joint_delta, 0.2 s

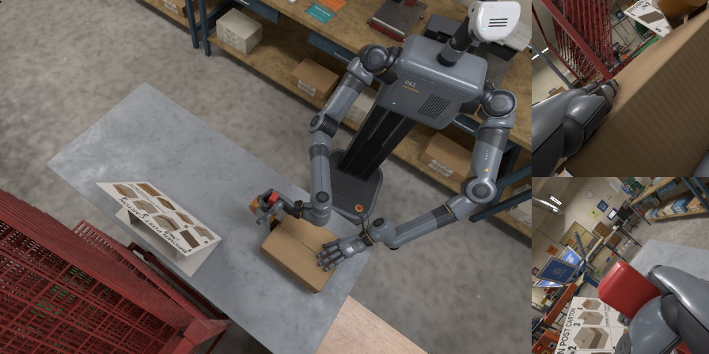R joints 43 19 -16 68 127 101 -9, 707 -378 287, 74 -67 -10, -67 -72 -15, 24, tips 17 -7 123, 24 34 75, 6 33 75, -12 30 73. L joints 56 29 -87 56 -61 -9 141, 668 -40 51, 34 -25 -90, -73 54 -43, 27, tips 53 -105 74, 33 -143 96, 6 -153 101, -22 -145 97. Torso joints 739. Base. Camera 1035 -256 1299, -40 -12 -91, -42 90 7

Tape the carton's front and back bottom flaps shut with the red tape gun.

R503497514504515500493501t500500500i500501497m500501497r500501496 L504490492479507519499485t500500500i499504505m499505505r500502501 B500500500
